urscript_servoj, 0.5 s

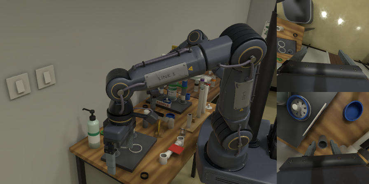R joints 31 51 16 83 -44 49 -21, 519 -365 49, 0 0 -100, -50 86 0, 49. L joints 29 4 -3 92 -17 73 -28, 349 469 324, 0 0 -100, 0 100 0, 110. Torso joints 524. Base. Camera 106 974 791, 32 -84 -43, -93 -36 1
servoj([0.5354, 0.8893, 0.2811, 1.4430, -0.7631, 0.8495, -0.3714]) # right
rq_move(141) # right
servoj([0.5058, 0.0785, -0.0453, 1.6079, -0.3054, 1.2805, -0.4883]) # left
rq_move(0) # left
set_torso([0.524])
set_base([0.000, 0.000, 0.0000])

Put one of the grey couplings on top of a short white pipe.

servoj([0.5372, 0.9212, 0.2640, 1.4312, -0.7621, 0.8194, -0.3784]) # right
rq_move(208) # right
set_base([0.000, 0.000, 0.0004])
